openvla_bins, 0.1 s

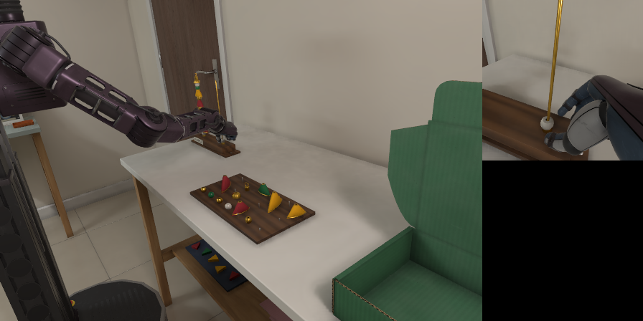R -65 -82 1288, -16 58 80, 80 -39 45, 15, tips 13 20 105, 13 59 105, 5 36 62, -8 34 56, -18 33 50. Base. Camera 458, -9 -92 -38

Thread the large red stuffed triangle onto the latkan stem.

133 128 114 130 129 129 49 128 128 128 128 128 128 128 128 128 128 128 128 128 128 128 128 128 128
